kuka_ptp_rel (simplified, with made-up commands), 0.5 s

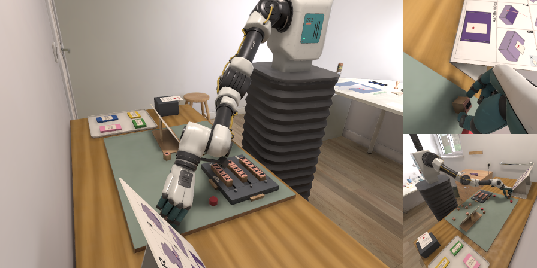R joints 33 34 38 11 -35 -18, 512 -657 41, -6 -47 -88, 99 -13 0, 16, tips 15 25 124, 15 70 125, 6 43 74, -10 40 66, -21 39 59. Torso joints 436. Base. Camera 1021 -719 534, -86 25 -44, 27 96 2

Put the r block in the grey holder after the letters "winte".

PTP_REL {A1 0.19, A2 -0.07, A3 -0.49, A4 -0.02, A5 0.32, A6 -0.13}
GRIP(8.9)
SET_thumb({thumb_x 0.2, thumb_y 3.5, thumb_z 0.0})
SET_index({index_x 0.3, index_y -4.7, index_z 0.2})
